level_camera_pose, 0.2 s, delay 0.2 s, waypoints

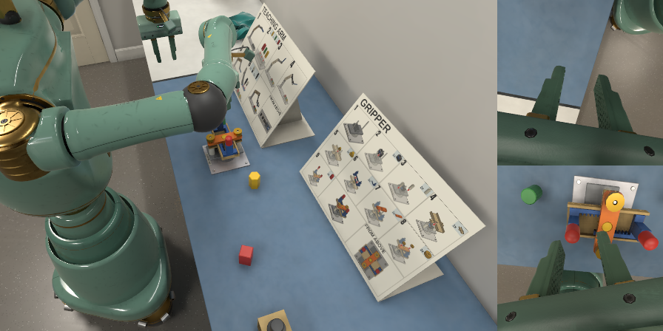R -74 663 787, 0 100 0, 61 0 -79, 36. L -238 588 901, 0 100 1, -95 0 -31, 33. Base. Camera 847, 0 77 64, 100 0 0
R482666447500600500561500421036 L440647475500600501405500469033 B500500500

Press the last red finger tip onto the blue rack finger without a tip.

R493652444500600500561500421080 L441647475500600501405500468033
